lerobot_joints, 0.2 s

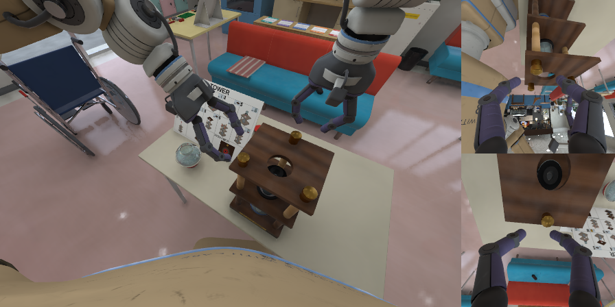R joints 142 14 -118 102 -67 41 111, 378 -161 380, 7 -3 -100, 44 90 1, 40, tips 0 -29 146, 0 28 147. L joints 106 28 -81 109 -60 30 -10, 314 17 370, -20 -60 -77, 95 -31 0, 60, tips 0 39 146, 0 -38 146. Torso joints 495. Base. Head 4 54. Camera 95 6 635, 58 4 -81, 7 -100 0
{"right_j1.pos": 142.1, "right_j2.pos": 13.7, "right_j3.pos": -118.0, "right_j4.pos": 102.4, "right_j5.pos": -67.1, "right_j6.pos": 40.9, "right_j7.pos": 110.9, "right_grip.pos": 32, "right_thumb_x.pos": 0.0, "right_thumb_y.pos": -28.8, "right_thumb_z.pos": 145.6, "right_index_x.pos": 0.0, "right_index_y.pos": 27.8, "right_index_z.pos": 147.0, "left_j1.pos": 105.7, "left_j2.pos": 27.9, "left_j3.pos": -80.8, "left_j4.pos": 109.1, "left_j5.pos": -60.1, "left_j6.pos": 30.4, "left_j7.pos": -10.3, "left_grip.pos": 48, "left_thumb_x.pos": 0.0, "left_thumb_y.pos": 38.7, "left_thumb_z.pos": 146.0, "left_index_x.pos": 0.0, "left_index_y.pos": -37.8, "left_index_z.pos": 146.5, "t1.pos": 495.1, "forward.pos": 0.0, "left.pos": 0.0, "turn_left.pos": 0.0, "pan.pos": 4.0, "tilt.pos": 54.0}

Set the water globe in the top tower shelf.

{"right_j1.pos": 144.4, "right_j2.pos": 17.8, "right_j3.pos": -118.8, "right_j4.pos": 108.9, "right_j5.pos": -65.2, "right_j6.pos": 37.3, "right_j7.pos": 101.8, "right_grip.pos": 32, "right_thumb_x.pos": 0.0, "right_thumb_y.pos": -29.2, "right_thumb_z.pos": 145.5, "right_index_x.pos": 0.0, "right_index_y.pos": 27.7, "right_index_z.pos": 147.0, "left_j1.pos": 104.0, "left_j2.pos": 36.3, "left_j3.pos": -84.0, "left_j4.pos": 112.4, "left_j5.pos": -59.4, "left_j6.pos": 26.0, "left_j7.pos": -10.0, "left_grip.pos": 48, "left_thumb_x.pos": 0.0, "left_thumb_y.pos": 38.9, "left_thumb_z.pos": 146.0, "left_index_x.pos": 0.0, "left_index_y.pos": -37.7, "left_index_z.pos": 146.5, "t1.pos": 494.4, "forward.pos": 0.0, "left.pos": -0.1, "turn_left.pos": 0.0, "pan.pos": 4.0, "tilt.pos": 54.0}
